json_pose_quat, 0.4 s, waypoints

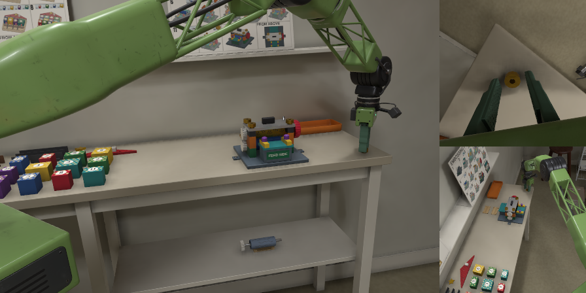R 1066 -311 11, 0 1 -100, -100 -7 0, 40. Base. Camera -22 -498 382, 79 53 -32, 54 -84 -5
{"arm": {"position": [1.066, -0.311, 0.011], "rotation": [0.001, -0.730, 0.683, 0.002], "gripper": 0.040}, "base": [0.000, 0.000, 0.000]}

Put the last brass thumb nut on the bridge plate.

{"arm": {"position": [1.066, -0.311, 0.005], "rotation": [0.001, -0.728, 0.686, 0.002]}}
